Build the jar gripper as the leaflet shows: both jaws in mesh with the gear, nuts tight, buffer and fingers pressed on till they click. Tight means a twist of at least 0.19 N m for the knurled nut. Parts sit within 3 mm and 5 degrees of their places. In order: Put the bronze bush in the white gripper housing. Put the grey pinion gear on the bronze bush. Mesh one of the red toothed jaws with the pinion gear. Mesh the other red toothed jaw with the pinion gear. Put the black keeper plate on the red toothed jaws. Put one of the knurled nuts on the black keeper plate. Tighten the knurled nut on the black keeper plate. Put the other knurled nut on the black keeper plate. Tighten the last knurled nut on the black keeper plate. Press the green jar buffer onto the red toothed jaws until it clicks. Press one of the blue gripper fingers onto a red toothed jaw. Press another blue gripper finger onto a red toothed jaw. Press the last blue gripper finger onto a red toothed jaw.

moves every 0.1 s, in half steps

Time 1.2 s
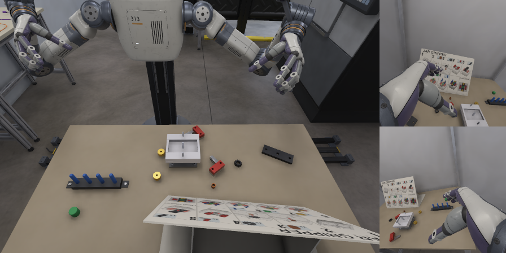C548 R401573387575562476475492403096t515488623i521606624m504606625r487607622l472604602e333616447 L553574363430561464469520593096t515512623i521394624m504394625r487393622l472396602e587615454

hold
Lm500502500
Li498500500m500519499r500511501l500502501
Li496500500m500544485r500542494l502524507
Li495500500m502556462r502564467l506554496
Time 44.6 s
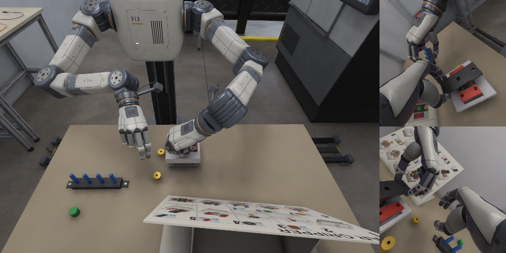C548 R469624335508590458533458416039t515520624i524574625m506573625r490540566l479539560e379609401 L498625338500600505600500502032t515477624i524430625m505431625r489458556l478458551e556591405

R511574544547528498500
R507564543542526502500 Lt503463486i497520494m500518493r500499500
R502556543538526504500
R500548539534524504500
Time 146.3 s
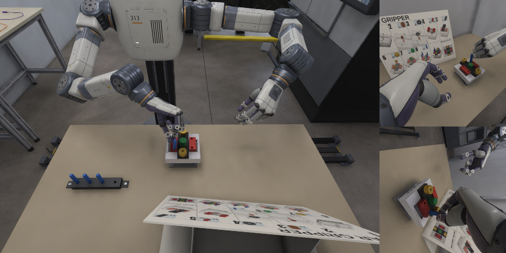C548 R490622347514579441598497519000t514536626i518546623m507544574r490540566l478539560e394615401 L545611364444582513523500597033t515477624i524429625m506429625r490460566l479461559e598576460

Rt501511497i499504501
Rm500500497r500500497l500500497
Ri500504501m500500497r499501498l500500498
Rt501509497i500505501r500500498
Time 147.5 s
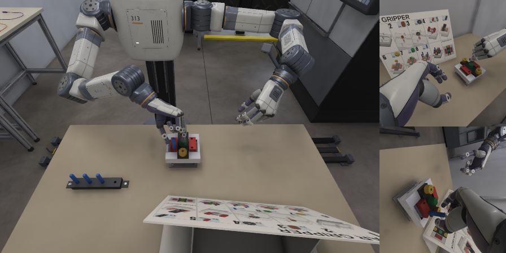C548 R491622346514579441598497520018t515526625i514574626m507543574r490540566l478539560e394615401 L545611364444582514523500597033t515477624i524429625m506429625r490460566l479461559e598576460

hold
Rt500501500i500496500
hold
hold
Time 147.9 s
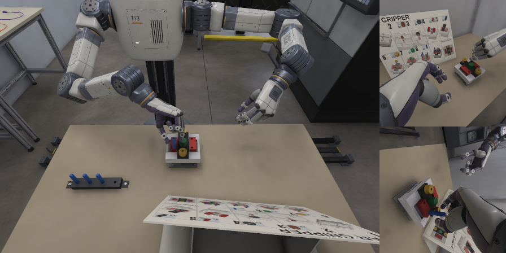C548 R490622346514579441598497519015t515527625i515569626m507543574r490540566l478539560e394615401 L545611364444582514523500597033t515477624i524429625m506429625r490460566l479461559e598576460

hold
Rt500501500i500498500
R499498497t500505500i500494500
R501496496
Rt500505500i501494500
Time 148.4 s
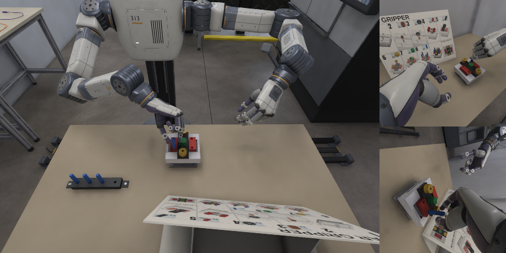C548 R490622346514579441598497519008t515531625i515564626m507543574r490540566l478539560e394615400 L545611364444582514523500597033t515477624i524429625m506429625r490460566l479461559e598576460

Rt500505500i501494500
Rt500505500i501494500
Rt500505500i500494500
Ri500495500
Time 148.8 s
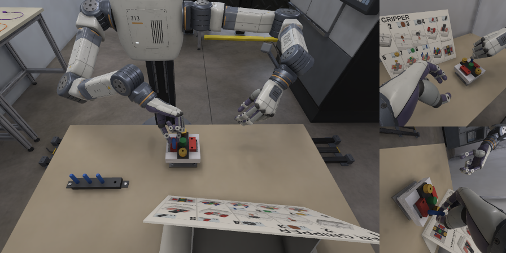C548 R490622346514579441598497519002t515535625i515559627m507543574r490540566l478539560e394615400 L545611364444582514523500597033t515477624i524429625m506429625r490460566l479461559e598576460

Rt501505498i501494497
Rt501510496i502489495m500500497r500500497l501500498
Rt502514495i503486494
Rm500500497r500500497l501501497
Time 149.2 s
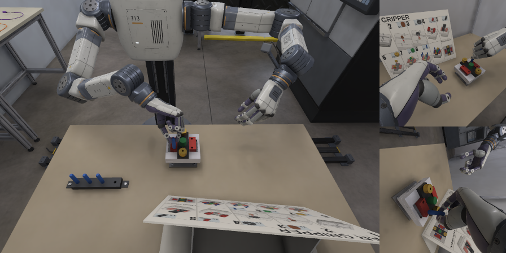C548 R490622346514579441598497519000t515535624i516557625m507543572r490540563l479539558e394615400 L545611364444582514523500597033t515477624i524429625m506429625r490460566l479461559e598576460

Rm500500497r500500497l501500497
Rm500500497
Rt502521492i503478491m500500497r500500497l500500498
Rt504532485i505468483m500500497r500500497l500500498
R500504500t505534483i506467481m500500497l500500498
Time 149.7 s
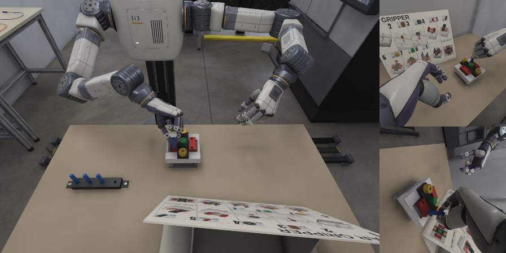C548 R490622346514579441598497519000t515536624i516556626m507543568r490540560l479540555e394615400 L545611364444582514523500597033t515477624i524429625m506429625r490460566l479461559e598576460

R497508501i507467482m500500497r500501497l500501498
R496512499m500500497l500501498
R496516499m500501498
R498520499
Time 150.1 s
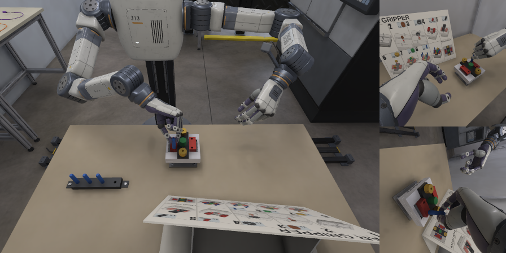C548 R490622346515579440598497520000t514537624i516557626m507544564r490541557l478541552e393615401 L545611364444582513523500597033t515477624i524429625m506429625r490460566l479461559e598576460

R498522499i507466481m500501499r499501499l500501499
R498522499
R498522496
R498516496t508532484m500500499r500502499
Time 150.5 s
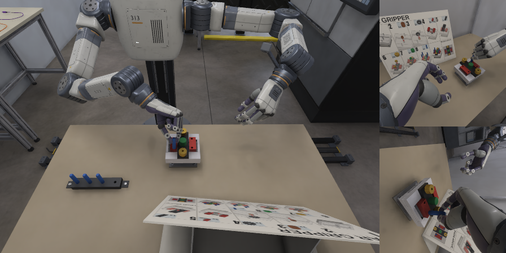C548 R490623346515579440598496520000t513537624i516557626m507545563r490542556l478542551e393616401 L545611364444582513523500597033t515477624i524429625m506429625r490460566l479461559e598576460

R497510498
R498504496
R497500498
R498496499
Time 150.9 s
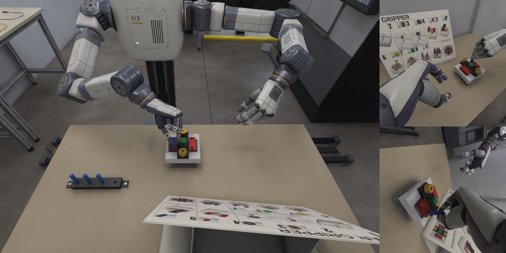C548 R490622346514579441598497520000t514537624i516557626m507545563r490543556l478542551e393615401 L545611364444582514523500597033t515477624i524429625m506429625r490460566l479461559e598576460

R502492501
R503492499
R503494499
hold
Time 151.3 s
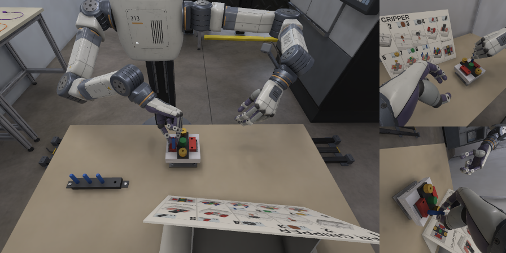C548 R490622346514580441598497519000t515536624i517556626m507545563r490543556l478542551e394615400 L545611364444582514523500597033t515477624i524429625m506429625r490460566l479461559e598576460

hold
R497498501
R494500501t504526489i504474488
R494502501t501509497i501491497
Rt500499500i500501500
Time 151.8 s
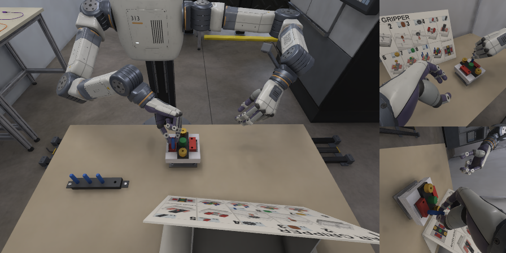C548 R489622346514579441598497520000t515535624i517557626m507545563r490543556l478542551e393615401 L545611364444582514523500597033t515477624i524429625m506429625r490460566l479461559e598576460

Rt500497500i499503500
R500500500t500495500i499505500
Rt500493500i499507499m500499505r500498504l501498502
Rt500495500m500499504r500499503l501497503
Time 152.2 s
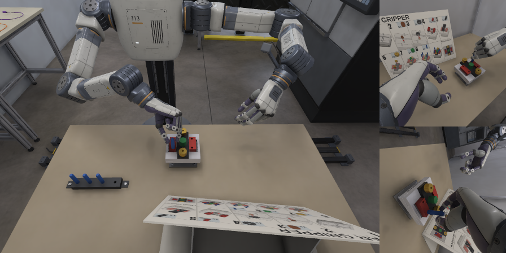C548 R489622346514579441598497519008t515531624i516562626m507544563r490543556l478541551e393615401 L545611364444582514523500597033t515477624i524429625m506429625r490460566l479461559e598576460

Rt500498500i499503500m500499508r500498507l501498506
Rr500500504l500500504
Rt500501500m499501504r500499503l500500503
Rm499500502r500500502l500500502
Rm500500502r500500502
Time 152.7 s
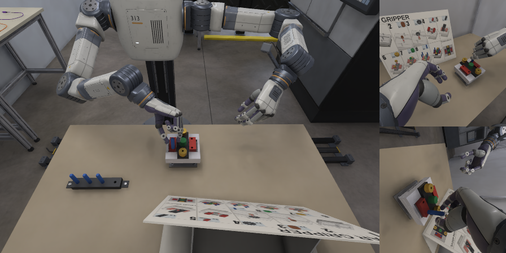C548 R489622346514579441598497519011t515529624i515565626m506544572r490541563l478539558e393615401 L545611364444582514523500597033t515477624i524429625m506429625r490460566l479461559e598576460

Rm500500502r500500502l500500502
Rm500500502r500500502
hold
Rm500500501r500499501
R498486499t500497500i500503500r500499501
R497462498500502500500l501500500
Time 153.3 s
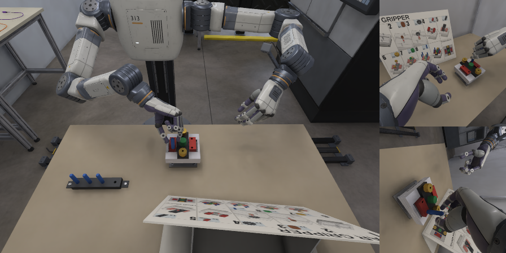C548 R489621346514579441598497519011t515529624i515565626m506543574r490540566l478539559e393615400 L545611364444582514523500597033t515477624i524429625m506429625r490460566l479461559e598576460

R473452489500508500500
R436464473501514503500
R406484460501518503500
R393504454502518501500
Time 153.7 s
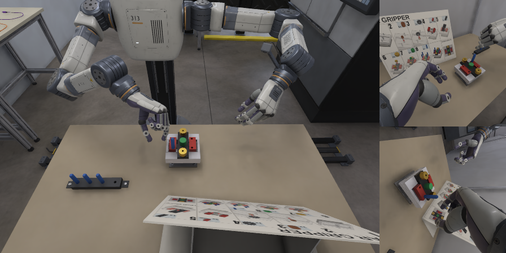C548 R475614340507580440600499510015t515526624i515568626m506544574r490540566l479539559e387611400 L545611364444582513523500597033t515477624i524429625m506429625r490460566l479461559e598576460

R392518453500518500500
R395526455499516502500
R397530457501516503500
R397536457502516501500
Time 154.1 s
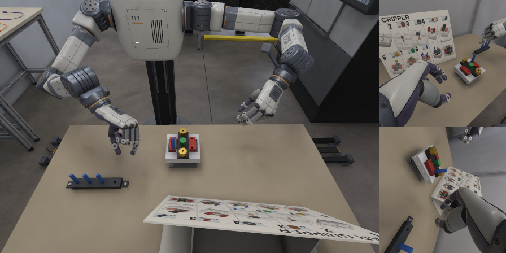C548 R453619331499580440600499498015t515526624i515568626m506544574r490540566l479539559e374612404 L545611364444582513523500597033t515477624i524429625m506429625r490460566l479461559e598576460

R401542457500516500500
R406550460499518502500
R423546467501516503500
R448540477501512503500
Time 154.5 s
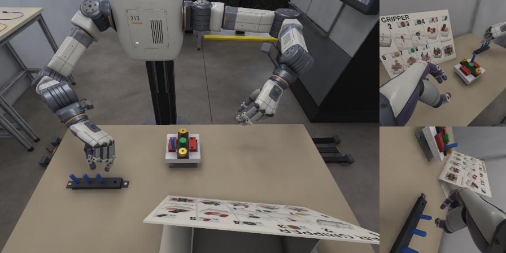C548 R436629323492580441599500487015t515526624i515568626m506544574r490540566l479539559e365615410 L545611364444582514523500597033t515477624i524429625m506429625r490460566l479461559e598576460

R470528487
R487514494
hold
hold
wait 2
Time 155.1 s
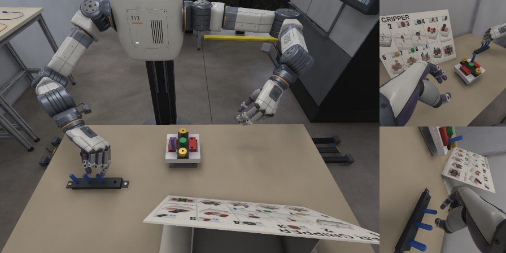C548 R433631322491580441599501485015t515526624i515568626m506544574r490540566l479539559e364616411 L545611364444582514523500597033t515477624i524429625m506429625r490460566l479461559e598576460

R503510499500510500500t500506500i500493500
R503520499499518497500
R504530501499516497500i500493500
R503530499500510500500t500504500i501493500
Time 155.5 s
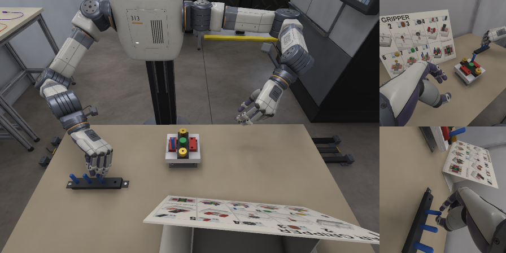C548 R433636322486580442597499476006t515532624i515561626m506544574r490540566l479539559e365618412 L545611364444582514523500597033t515477624i524429625m506429625r490460566l479461559e598576460

R501520498t500504500i501493500
Rt500504500i501493499
Rt500501500i500496499
Rt501506498i501492497m500500499r500500499
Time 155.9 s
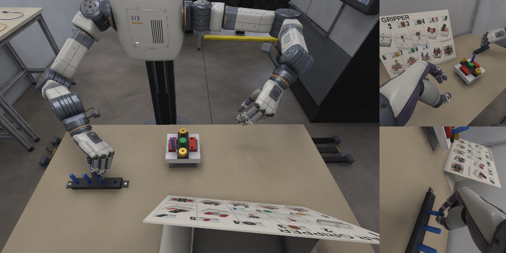C548 R433637322485580442597500475003t515533625i516557626m506544574r490540566l479539559e365619413 L545611364444582513523500597033t515477624i524429625m506429625r490460566l479461559e598576460

Rt501511496i502488496m500500497r500500497l500500497
Rt502514495i503487495l501500497
Ri502487495m500500497r500500497
Rt501511497i502488496m500500497r500500497l501501497
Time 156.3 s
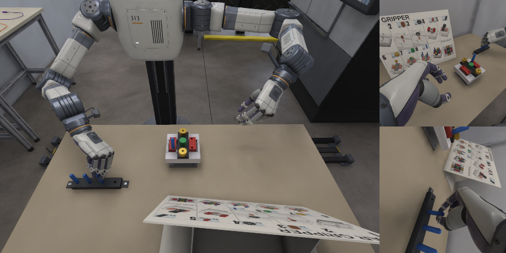C548 R433637322485580442597500475001t515534624i516556626m506544571r490540563l479539556e365619413 L545611364444582514523500597033t515477624i524429625m506429625r490460566l479461559e598576460

Rt501507498i501492497m500500497
R502486501500498500500t501506499i501493498m500500497r500500497
R501462503500496500500m500500497l500501498
R515438510500492500500r500501498
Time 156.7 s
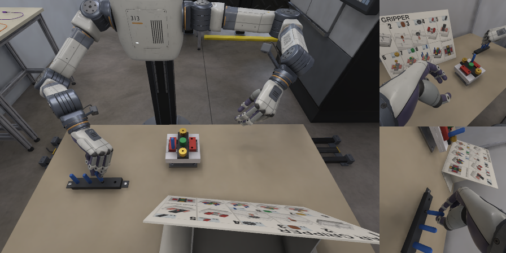C548 R434633322486580442597500477002t515533625i516556626m506544567r490540560l479540553e365618412 L545611364444582514523500597033t515477624i524429625m506429625r490460566l479461559e598576460

R538424523500488500500i501493498
R562426537500482500500
R578438545500482500500
R589452551500482500500
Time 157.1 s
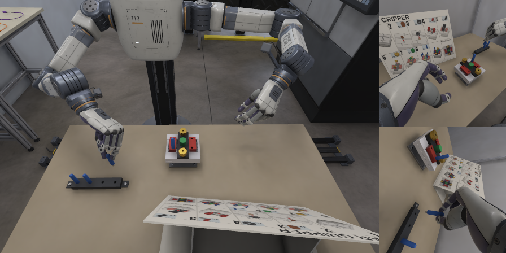C548 R447619330493580440599500488002t515533625i516556626m506544566r490541559l479541553e369613407 L545611364444582514523500597033t515477624i524429625m506429625r490460566l479461559e598576460

R592460553500482500500
R593468556500482500500
R594476557500482500500
R596482558501482498500
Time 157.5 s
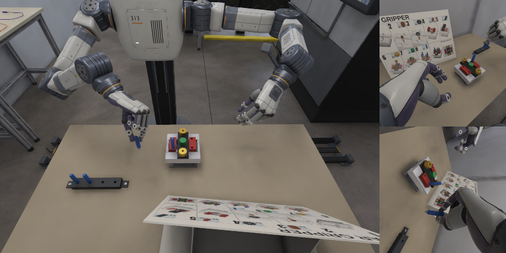C548 R466613341501580439600500501002t515533625i516556626m506544566r490541559l479541553e378611402 L545611364444582514523500597033t515477624i524429625m506429625r490460566l479461559e598576460

R596490558501480498500
R594498557500480500500
R591508552500482500500
R573520542500484500500
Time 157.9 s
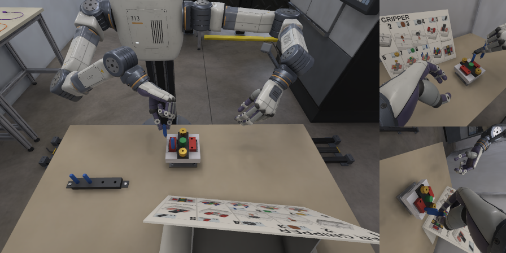C548 R486613353509580440599500514002t515533625i516556626m506544566r490541559l479541553e390611399 L545611364444582514523500597033t515477624i524429625m506429625r490460566l479461559e598576460

R545530526501488498500
R518528512500492500500
R505516503
hold
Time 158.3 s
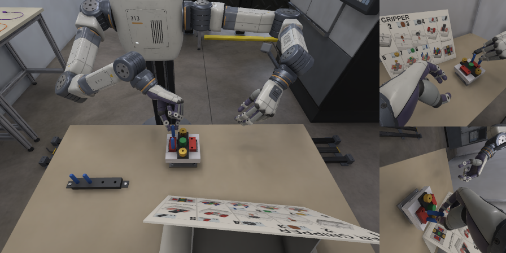C548 R490617355511580441598500519002t515533625i516556626m506544566r490541559l479541553e393614400 L545611364444582514523500597033t515477624i524429625m506429625r490460566l479461559e598576460

R500500500
hold
hold
R499506502
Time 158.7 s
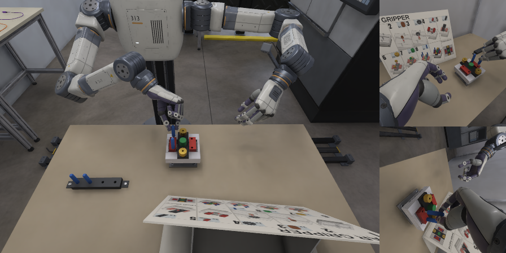C548 R490617355511580441598500519002t515533625i516556626m506544566r490541559l479541553e393614400 L545611364444582514523500597033t515477624i524429625m506429625r490460566l479461559e598576460

R499512502
R501514503
R500512500
R500508500
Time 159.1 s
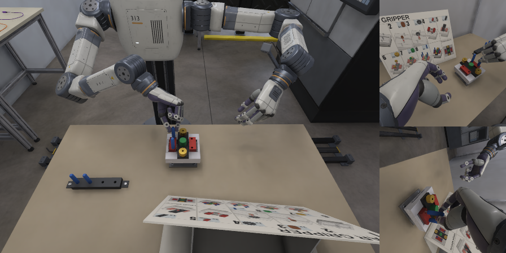C548 R490620355511580441598500519002t515533625i516556626m506544566r490541559l479541553e392615401 L545611364444582514523500597033t515477624i524429625m506429625r490460566l479461559e598576460

hold
hold
hold
R500506500t501511496i502490496r499501500
R500510500t502517494i503484494m500501499r499501499
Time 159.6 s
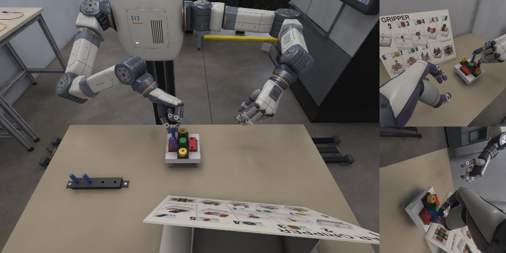C548 R490621355511580441598500519001t515534624i516556626m506544566r490541559l479541553e392616401 L545611364444582514523500597033t515477624i524429625m506429625r490460566l479461559e598576460

R500514500m500501498l500500499
R500512500t502517494i503483493r500501498l500501499
R500514500m500500498
R500518500t503520493i503480491r500501498l500501499
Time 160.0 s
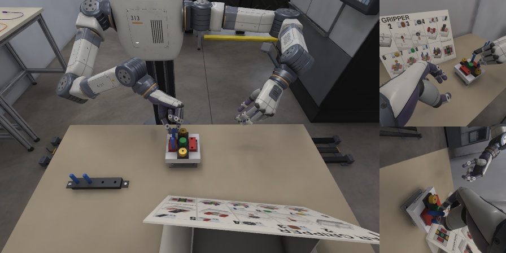C548 R490622356512579440598499519000t514535624i518556626m506545564r490542557l478542552e392617402 L545611364444582513523500597033t515477624i524429625m506429625r490460566l479461559e598576460

R498520499t504523491i503477489
R497522498t506526489i504474487m500500499
Rt508529487i506471485
Rt508532485i506469483
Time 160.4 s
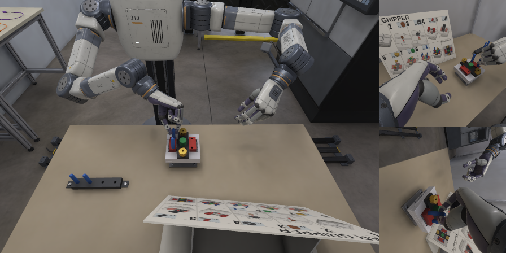C548 R490623356512579440598499519000t513535624i516555625m507545563r490543556l478542551e391617402 L545611364444582513523500597033t515477624i524429625m506429625r490460566l479461559e598576460

R499512497t509534484i507467482
R499504497
R499500497
R498496499
